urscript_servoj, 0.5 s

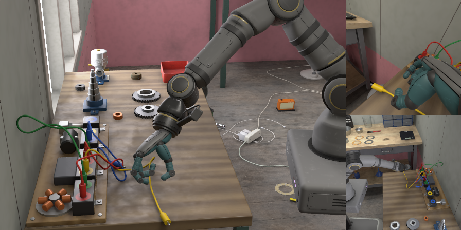R joints 20 37 46 104 34 18 -32, 492 273 60, -24 49 -84, 90 44 0, 15, tips 14 20 91, 14 59 92, 5 37 63. Torso joints 504. Camera 371 1163 645, 9 -90 -43, -100 -9 0
servoj([0.3470, 0.6378, 0.8041, 1.8145, 0.5863, 0.3079, -0.5647])
rq_move(207)
set_thumb([0.014, 0.020, 0.091])
set_index([0.014, 0.059, 0.092])
set_middle([0.005, 0.037, 0.063])
set_torso([0.504])

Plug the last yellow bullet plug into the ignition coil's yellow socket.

servoj([0.2589, 0.7421, 0.8152, 1.8350, 0.5830, 0.1587, -0.5851])
rq_move(206)
